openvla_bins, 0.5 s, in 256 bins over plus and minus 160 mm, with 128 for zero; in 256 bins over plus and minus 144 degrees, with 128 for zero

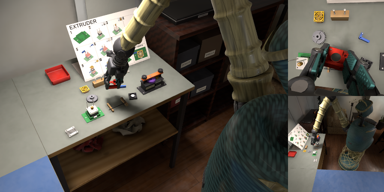R -148 -62 1196, -30 56 77, 91 -8 41, 41. Base. Camera 895, 2 -73 -68

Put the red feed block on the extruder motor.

81 172 78 124 128 114 72 128 128 128
